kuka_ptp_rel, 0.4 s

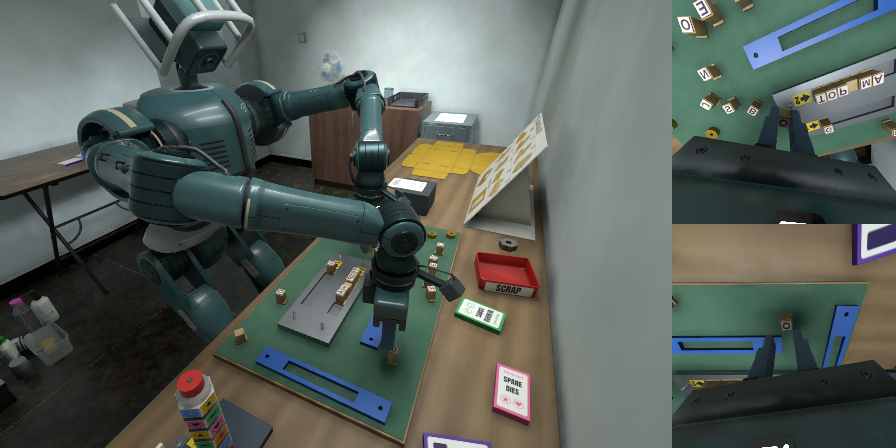R joints 99 23 -116 58 -71 76 17, 600 -200 72, -1 0 -100, 24 -97 0, 26. L joints 104 12 -112 84 -74 73 34, 478 13 91, 0 0 -100, -55 -84 0, 16. Torso joints 339. Base. Camera 697 -571 511, -40 77 -51, 89 45 -2

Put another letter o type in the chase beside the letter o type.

R: PTP_REL {A1 -0.48, A2 -0.61, A3 0.00, A4 -2.07, A5 0.25, A6 -0.04, A7 2.01}
L: PTP_REL {A1 -1.99, A2 -7.02, A3 4.50, A4 2.33, A5 -2.60, A6 1.91, A7 -28.75}
L: GRIP(0.0)
